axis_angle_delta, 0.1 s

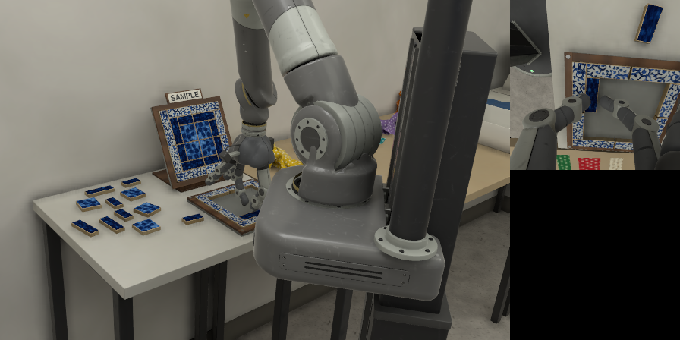R 254 -367 858, 0 0 -100, 79 -61 0, 13, tips 0 -19 176, 30 125 157, 0 17 178, -30 125 157. Base. Camera 53 917 1482, 14 -91 -39, -98 -17 6

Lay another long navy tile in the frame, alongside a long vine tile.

position: 3.2 1.3 0.9; rotation: 0.00 0.00 1.00 9.5; gripper: 1.3; thumb: 0.0 0.0 0.0; index: 0.0 -0.1 0.0; middle: 0.0 0.0 0.0; ring: 0.0 0.0 0.0
base: 0.0 0.0 0.0
